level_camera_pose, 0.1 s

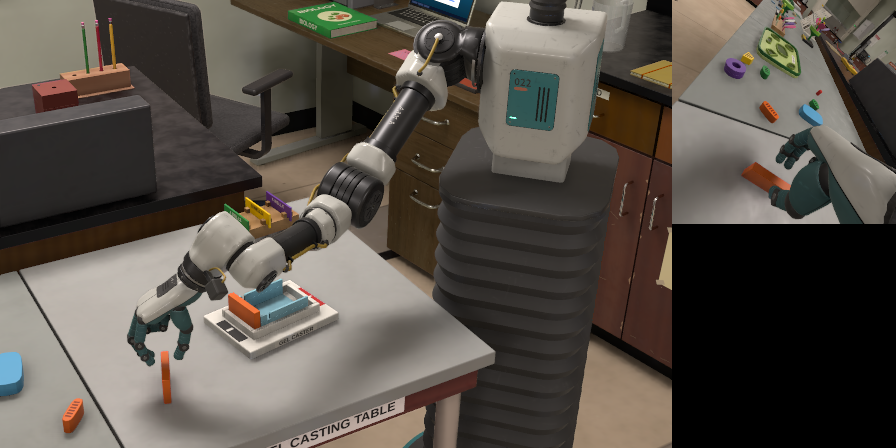R -265 985 1356, 0 100 0, -98 0 -17, 30, tips 15 25 124, 24 69 125, 7 69 125, -10 40 66, -21 39 60. Base. Camera 1058, 1 48 88, 100 -1 0
R434746589500600500402500483030t500500500i500500500m500500500r500500500l500500500 B500500500

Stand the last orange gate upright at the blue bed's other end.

hold
